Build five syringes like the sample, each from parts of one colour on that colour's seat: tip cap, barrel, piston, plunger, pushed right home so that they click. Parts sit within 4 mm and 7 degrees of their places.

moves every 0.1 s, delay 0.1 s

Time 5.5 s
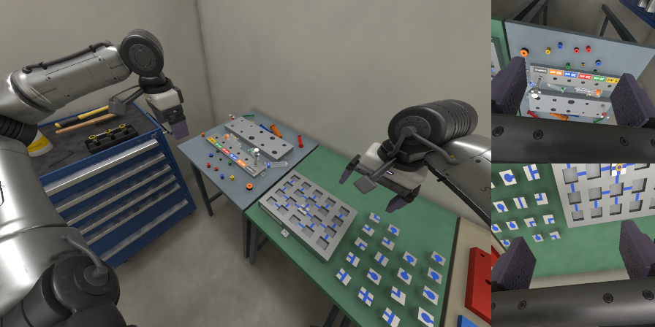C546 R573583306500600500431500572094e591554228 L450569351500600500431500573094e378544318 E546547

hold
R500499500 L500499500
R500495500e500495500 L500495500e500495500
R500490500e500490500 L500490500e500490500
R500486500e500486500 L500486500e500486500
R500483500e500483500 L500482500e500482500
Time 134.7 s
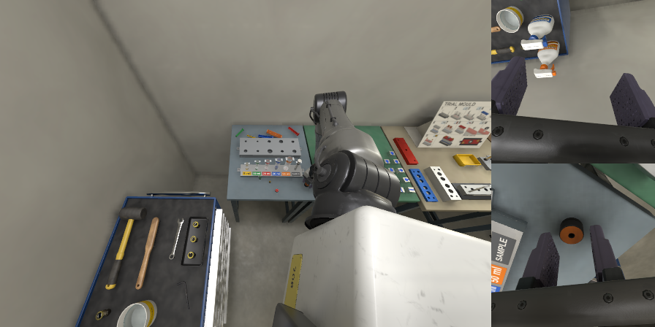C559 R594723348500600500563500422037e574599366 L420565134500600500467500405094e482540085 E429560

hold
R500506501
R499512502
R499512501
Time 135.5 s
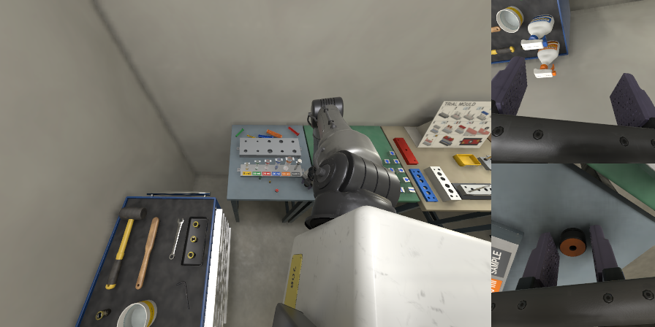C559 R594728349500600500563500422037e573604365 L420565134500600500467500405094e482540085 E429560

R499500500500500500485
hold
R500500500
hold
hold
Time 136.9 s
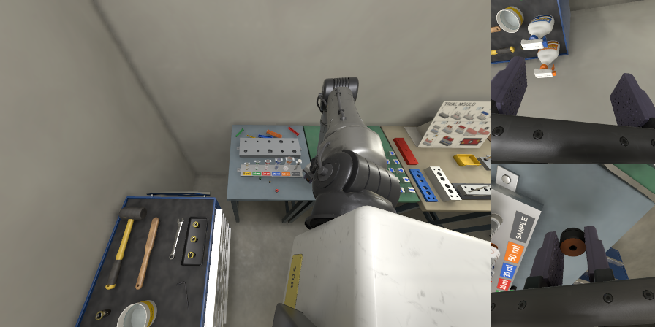C559 R591710351500600500562500421027e577588368 L420565134500600500467500405094e482540085 E429560

R480470516500505500500
R476474519500506500500
R473477522500507500500
R472479524500507500500
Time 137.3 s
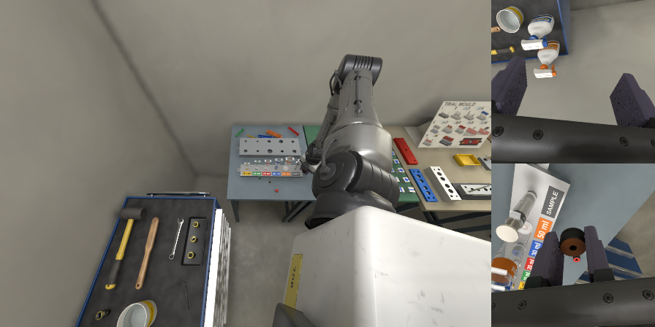C559 R582698359500600501555500416027e582572369 L420565134500600500467500405094e482540085 E429560

R472480524500507500500
R472483524500507500500
R472487524500507501500e479487506
R476493520500506501500e480494506
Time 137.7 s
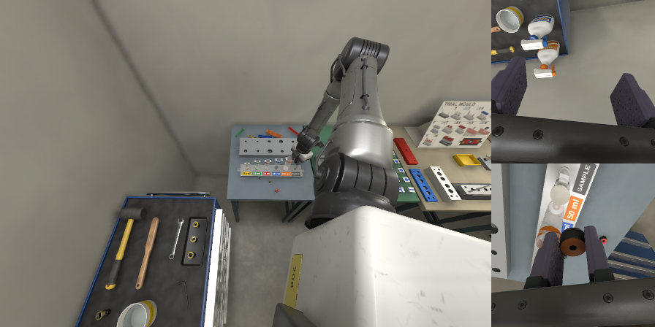C559 R570690369500600500546500411027e580563369 L420565134500600500467500405094e482540085 E429560

R483501513500504500500e487502504
R491505506500502500500e498506501
R497504502e501505500
hold
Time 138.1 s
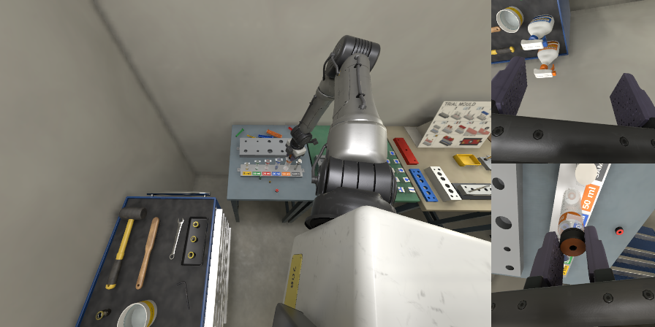C559 R564690373500600500541500409027e575563371 L420565134500600500467500405094e482541085 E429560

hold
hold
R500504500
R500507500
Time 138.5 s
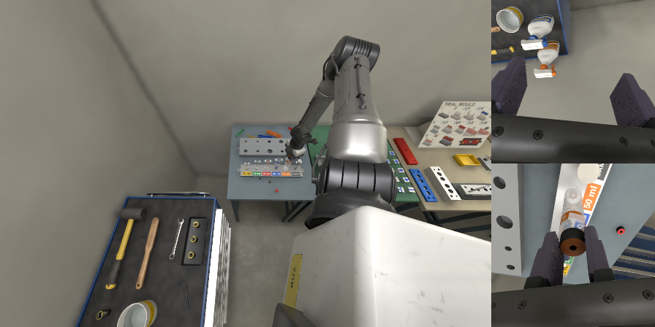C559 R564690374500600500541500409027e575563371 L420565134500600500467500405094e482540085 E429560

R500508500
R500507501
R500506500
R500506499
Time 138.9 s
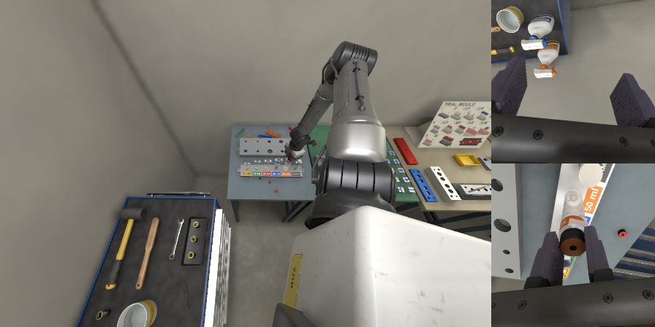C559 R564694374500600500541500409027e575566371 L420565134500600500467500405094e482540085 E429560

R500504500
R500501501
hold
hold
R500500500500500500510
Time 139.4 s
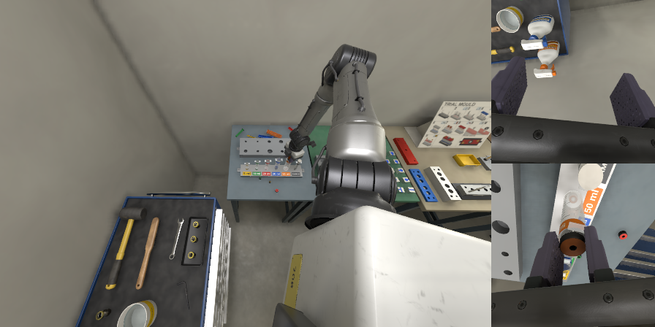C559 R564695374500600500541500409027e576568371 L420565134500600500467500405094e482540085 E429560

hold
hold
hold
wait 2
R500496500
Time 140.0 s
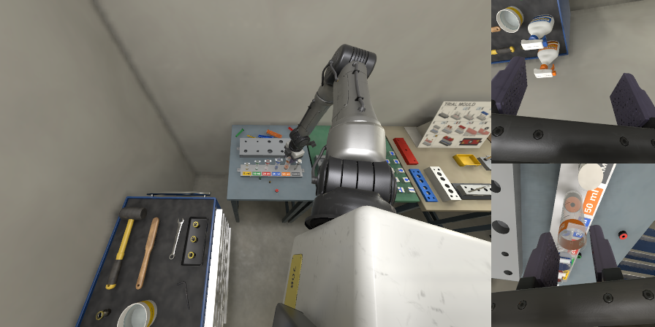C559 R564695374500600500541500409037e576568371 L420565134500600500467500405094e482540085 E429560

R500490500
R498487497500503500492
R494490489500508500500
R490498477500515500500
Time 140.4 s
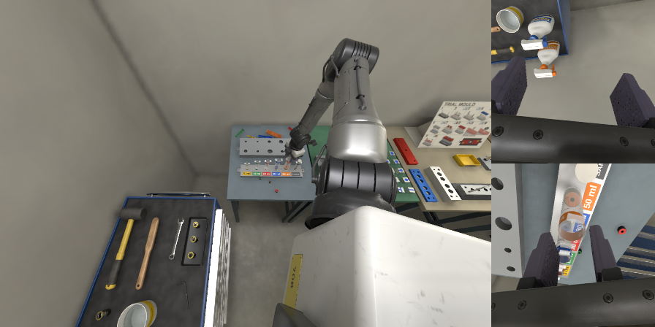C559 R563691372500600500538500408037e575564371 L420565134500600500467500405094e482541085 E429560

R484508465500522500500
R481517459500526500500
R479521457500527500500
R481523461500526500500
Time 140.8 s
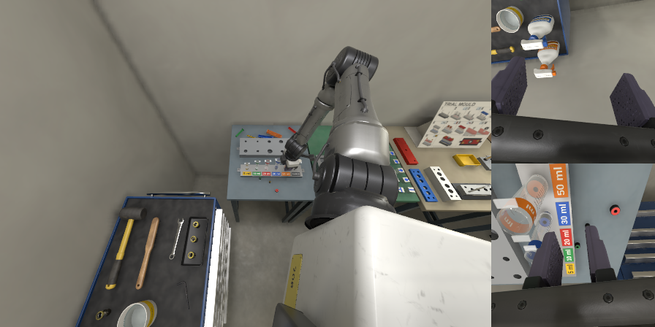C559 R556695358500600501506501400029e578569370 L420565134500600500467500405094e482541085 E429560

R484525466500523500500
R487528472500519501500
R490531478500515501500
R493535484500511500500
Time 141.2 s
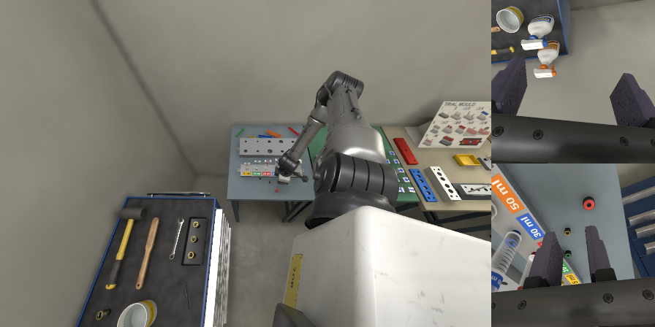C559 R550707344500600501475500403029e578586369 L420565134500600500467500405094e482540085 E429560

R495538489500507500500
R497535492500504500500
R499526496500502500500
R499515499500501500500
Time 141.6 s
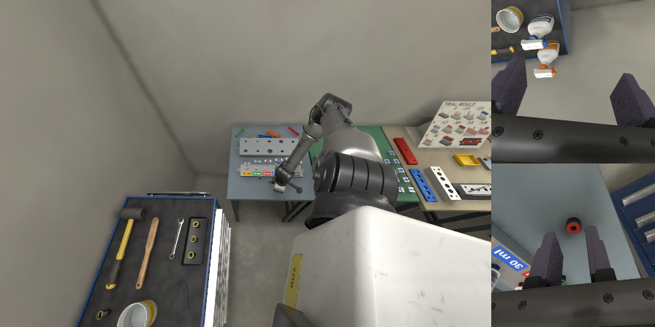C559 R548722339500600500465500406029e577602364 L420565134500600500467500405094e482540085 E429560

R500506501
hold
R500500500
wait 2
R500505500
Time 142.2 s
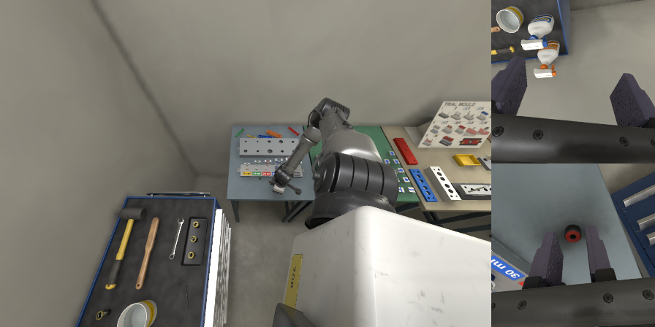C559 R548725339500600500465500406029e577606363 L420565134500600500467500405094e482540085 E429560

R500510500
R500511500
R500508501500500500485
hold
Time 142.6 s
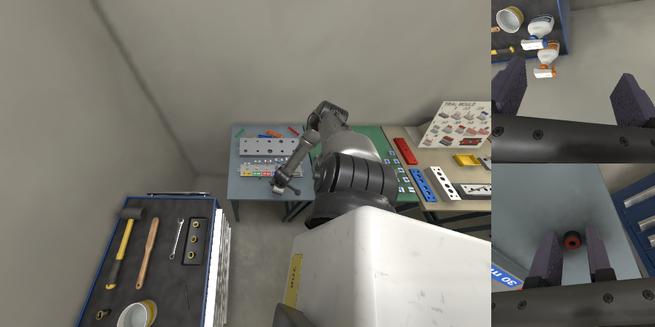C559 R548728339500600500465500406029e576608362 L420565134500600500467500405094e482541085 E429560

hold
hold
hold
hold
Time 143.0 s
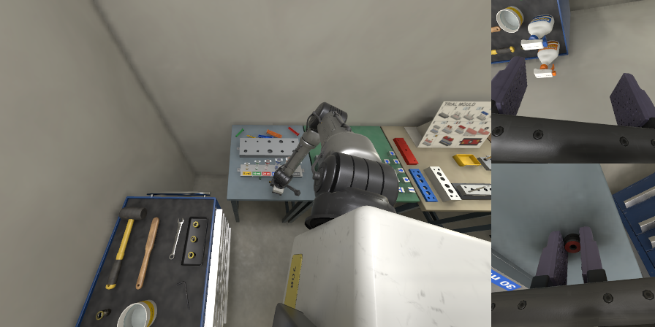C559 R548729339500600500465500406018e576609361 L420565134500600500467500405094e482540085 E429560

R500499500500500500495
R499493501
R498484503500498500500
R495474513500491500500
R491466524500484500500
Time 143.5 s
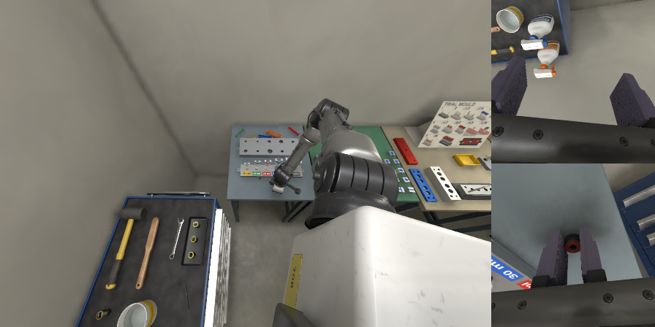C559 R547724340500600500467500406018e576606363 L420565134500600500467500405094e482540085 E429560

R487463534500479500500
R485463538500476500500
R484464540499474500500
R484465541500473500500
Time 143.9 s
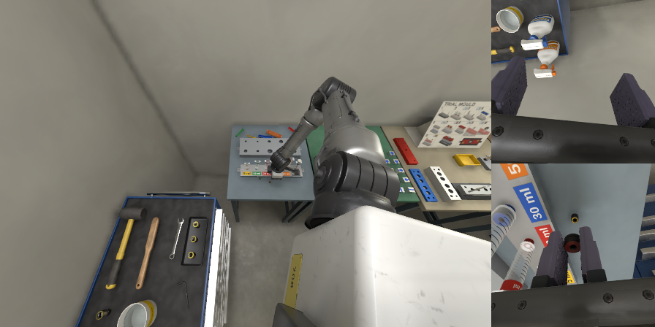C559 R541708355500600500499500400018e575591368 L420565134500600500467500405094e482541085 E429560

R485470540500473500500
R486476536500475500500
R489489526500483500500
R493500515500490500500
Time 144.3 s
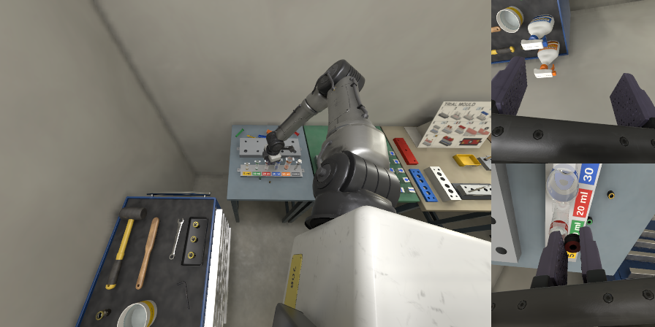C559 R535696371500600500535500406018e575579370 L420565134500600500467500405094e482541085 E429560

R497504505500495500500
hold
R501500501
hold
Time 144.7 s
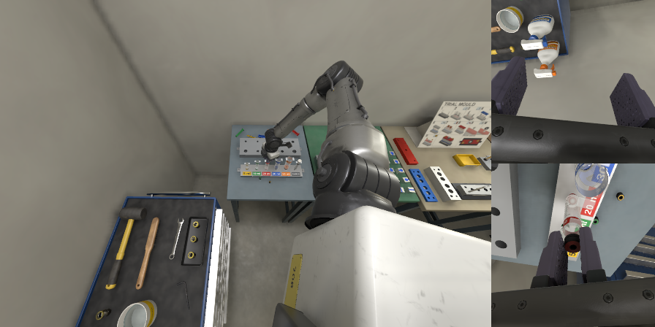C559 R534697374500600500541500409018e575580370 L420565134500600500467500405094e482540085 E429560

R500501500
R500504500
R501507501
R501508501
R500507500
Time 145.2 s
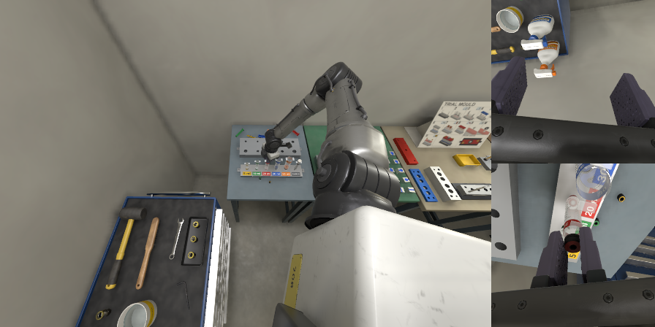C559 R534699374500600500541500409018e575581370 L420565134500600500467500405094e482540085 E429560

R499505500
R500502500
hold
hold
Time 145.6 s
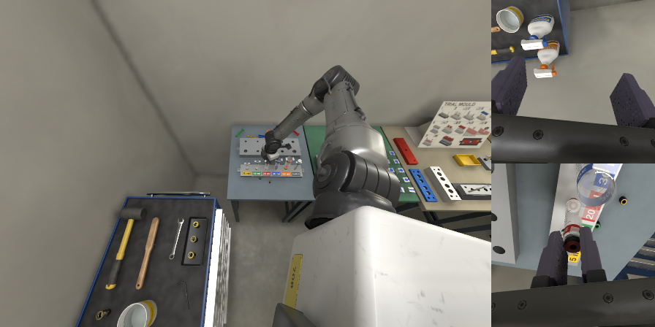C559 R534701374500600500541500409018e574583370 L420565134500600500467500405094e482540085 E429560

R500500500500500500510
hold
hold
hold
hold
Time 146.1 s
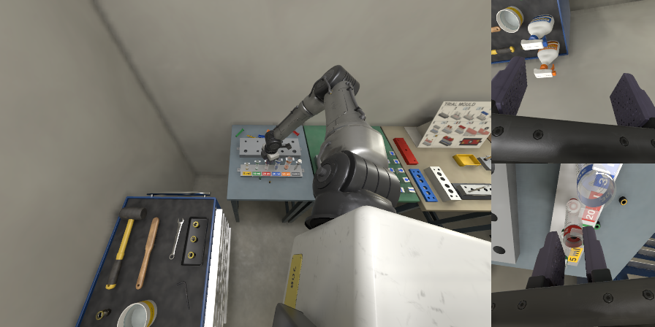C559 R534701374500600500541500409028e574583370 L420565134500600500467500405094e482540085 E429560

hold
R500496499
R500488499
R501486494500502500494
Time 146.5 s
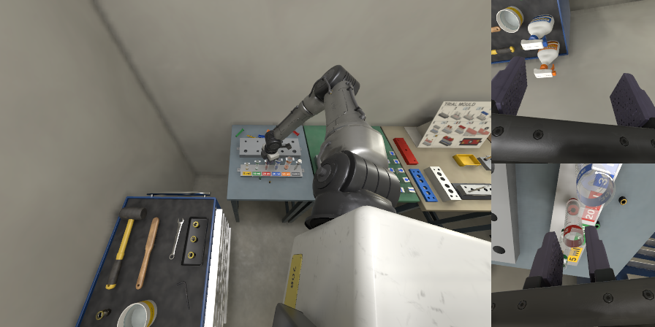C559 R534700374500600500541500409028e574583370 L420565134500600500467500405094e482541085 E429560

R503492483500506500500
R506504472500510500500
R508515465500513500500
R507524465500512500500
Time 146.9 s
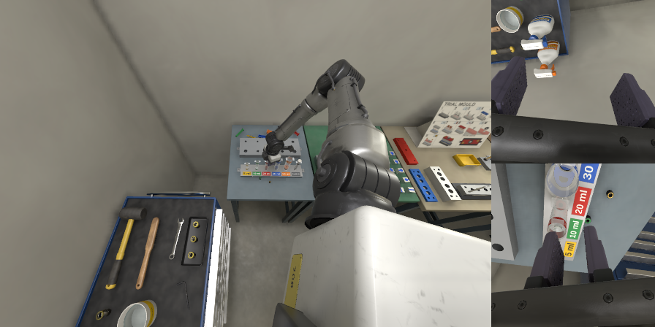C559 R536697367500600500533500406022e575580370 L420565134500600500467500405094e482540085 E429560

R506531472500510500500
R504538480500507500500
R503544487500505500500
R501541492
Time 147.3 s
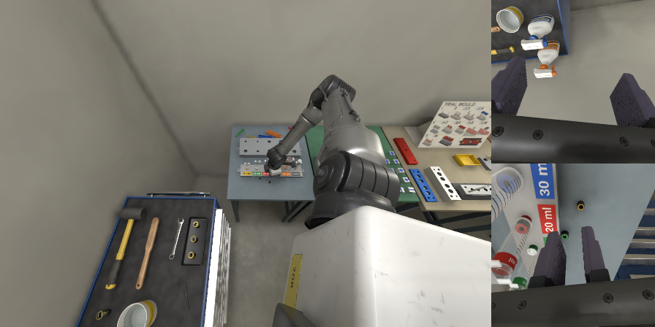C559 R538710355500600500519500402022e574592369 L420565134500600500467500405094e482540085 E429560

R501531497500501500500
R501518500
R500507500
hold
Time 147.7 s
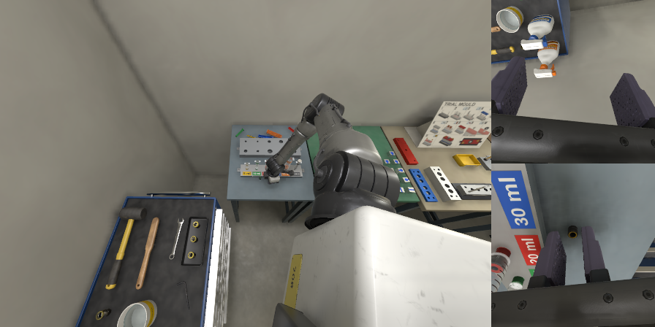C559 R539724353500600500516500401022e571604365 L420565134500600500467500405094e482540085 E429560

hold
hold
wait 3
R499505500
R499510501
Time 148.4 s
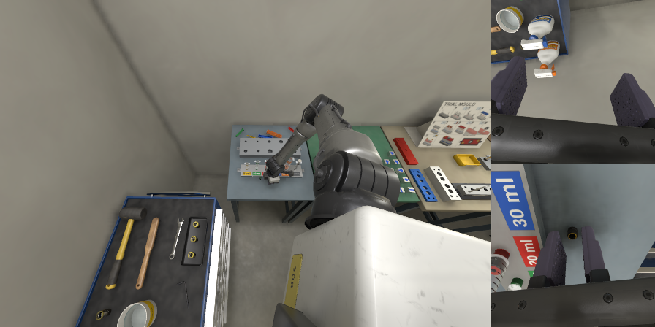C559 R539725353500600500516500401022e571604365 L420565134500600500467500405094e482540085 E429560

R499511500
R500508500
R500504501
hold
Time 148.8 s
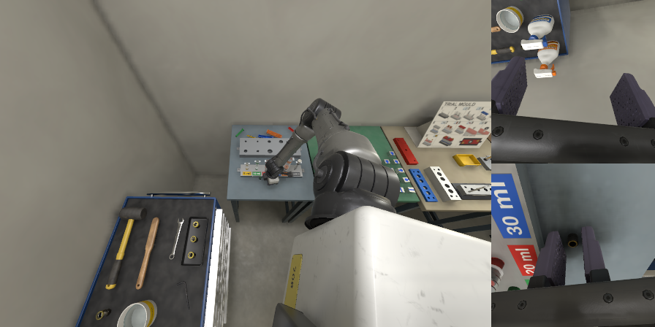C559 R538728353500600500516500401022e570608364 L420565134500600500467500405094e482540085 E429560

R500500500
R500500499500500500487
hold
R500500500
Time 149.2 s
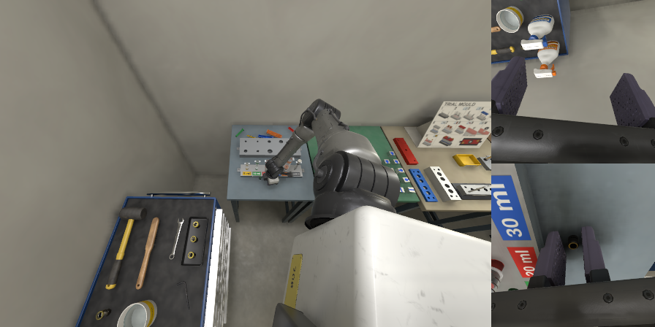C559 R538729353500600500516500401022e570608364 L420565134500600500467500405094e482540085 E429560

hold
hold
hold
hold
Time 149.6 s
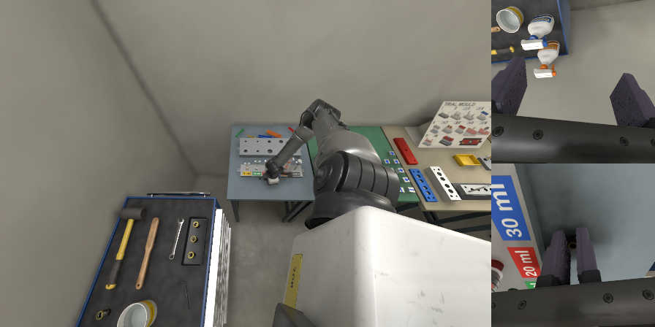C559 R538729353500600500516500401011e570608364 L420565134500600500467500405094e482540085 E429560

hold
R500499500500500500497
R499493499500500500497
R495487498500499500497
R483480494500496500500
R471475490500494500500e491489507
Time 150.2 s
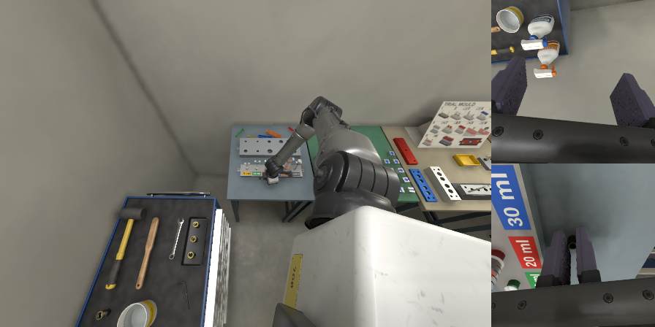C559 R537725352500600500518500402011e570606365 L420565134500600500467500405094e482540085 E429560

R465476491500493500500
R467478496500493500500
R471481505500493500500
R473483515500494500500
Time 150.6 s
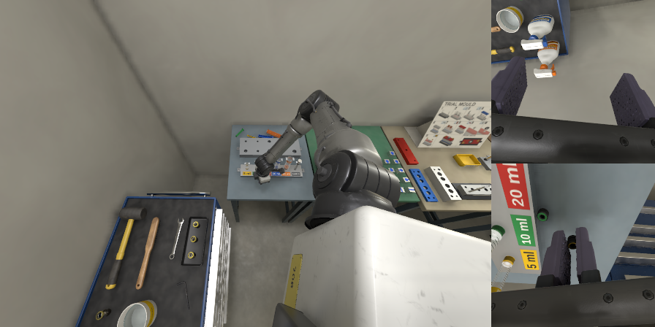C559 R523715350500600500528500404011e567602367 L420565134500600500467500405094e482540085 E429560

R473483527500495500500
R474483536499494500500
R474483541500494500500
R475485541500495500500
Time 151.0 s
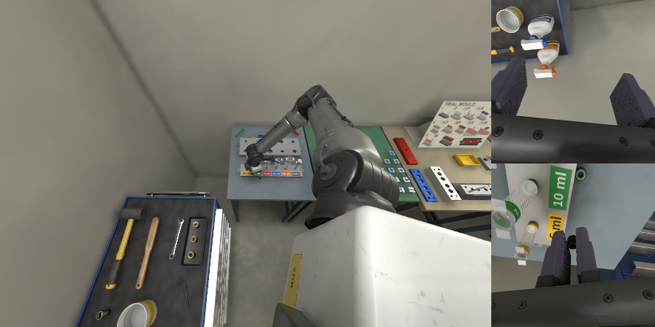C559 R511707362500600500536500407011e564599369 L420565134500600500467500405094e482540085 E429560

R481492531500496500500
R488499520500497500500
R496502508
hold
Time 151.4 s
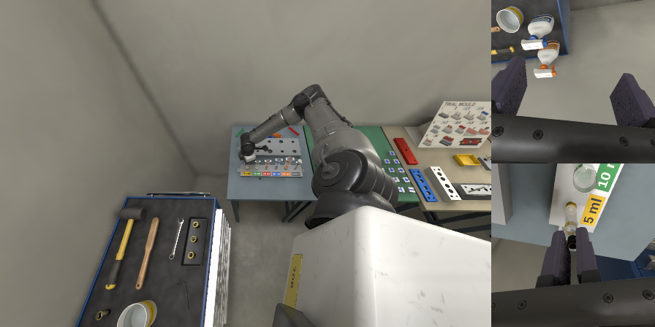C559 R504704374500600500541500409011e560598369 L420565134500600500467500405094e482540085 E429560

hold
R500500500
R500501500
R500504500
R500507500
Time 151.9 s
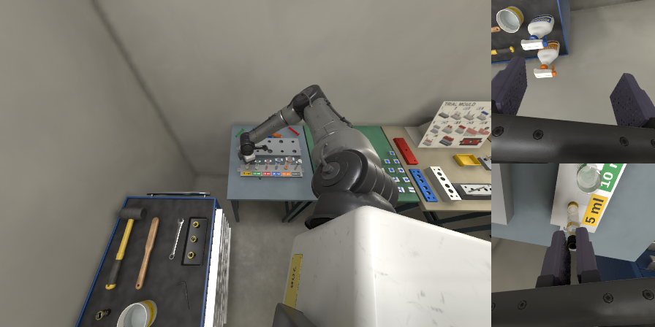C559 R504705374500600500541500409011e560599369 L420565134500600500467500405094e482540085 E429560

R500508500
R500508500
hold
hold
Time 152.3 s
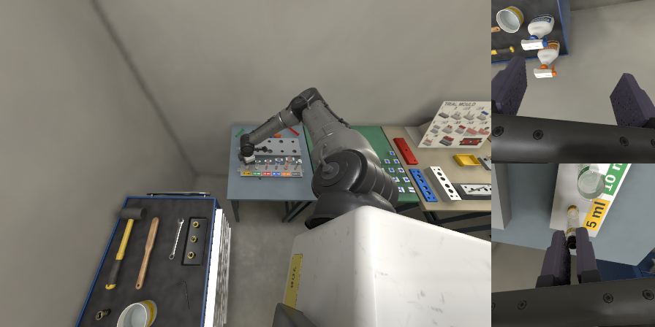C559 R504708374500600500541500409011e559601369 L420565134500600500467500405094e482540085 E429560

hold
R500500500500500500509
hold
hold
hold
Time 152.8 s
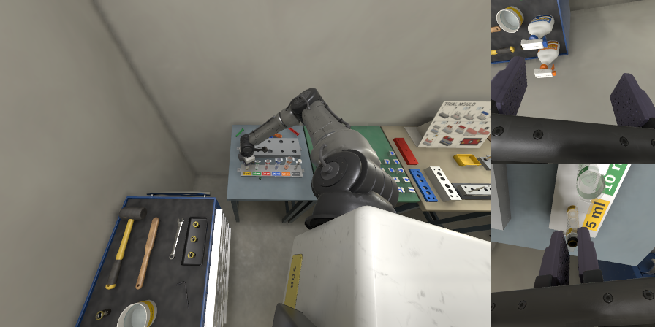C559 R504708374500600500541500409018e559601369 L420565134500600500467500405094e482540085 E429560

R500499500
R500494500
R501489499500501500504
R503491493500508500500
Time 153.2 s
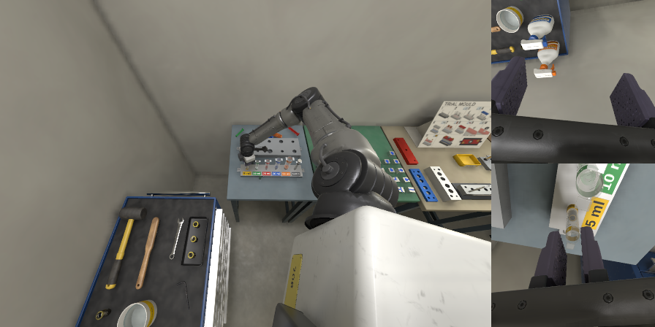C559 R504706374500600500541500409024e559601369 L420565134500600500467500405094e482540085 E429560

R505497485500516500500
R508504477500524500500
R510509472500530500500
R511511470500533500500
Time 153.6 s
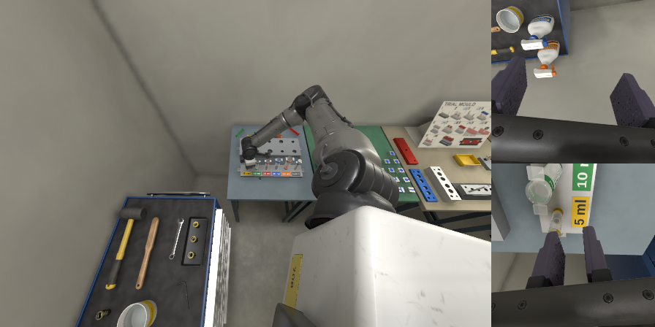C559 R507706367500600500514500401024e561599369 L420565134500600500467500405094e482540085 E429560

R511511471500533500500
R511510476500532500500
R510510480500530500500
R510509485500529500500
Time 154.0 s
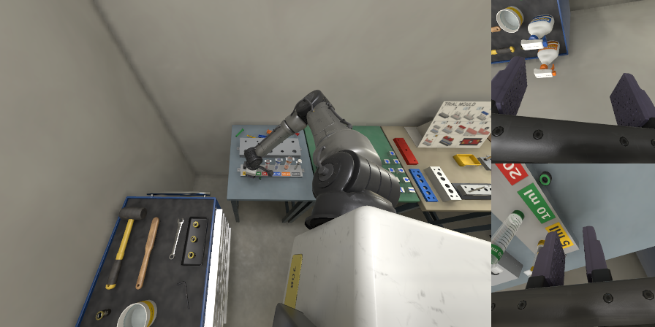C559 R511710355500600500467500406024e564602367 L420565134500600500467500405094e482540085 E429560

R510509489500528500500
R509509493500527500500e502504498
R509509496500526500500
R508508500500526500500
